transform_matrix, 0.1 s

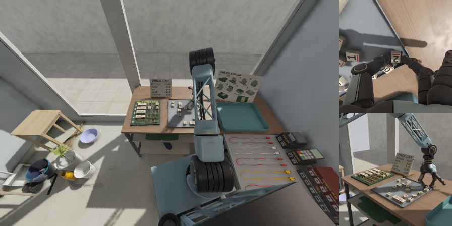R 766 -337 35, 2 -3 -100, 60 -80 4, 28, tips 0 -27 176, 30 124 157, 0 24 178, -30 122 159. Camera 13 181 908, 60 -18 -78, -29 -96 0
matrix: 0.798 0.603 0.022 0.766 0.603 -0.797 -0.031 -0.337 -0.001 0.038 -0.999 0.035; gripper: 0.028; thumb: 0.000 -0.027 0.176; index: 0.030 0.124 0.157; middle: 0.000 0.024 0.178; ring: -0.030 0.122 0.159

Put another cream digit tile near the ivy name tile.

matrix: 0.798 0.603 0.022 0.766 0.603 -0.797 -0.030 -0.336 -0.001 0.038 -0.999 0.033; thumb: 0.000 -0.027 0.175; index: 0.030 0.125 0.156; middle: 0.000 0.025 0.178; ring: -0.030 0.125 0.157
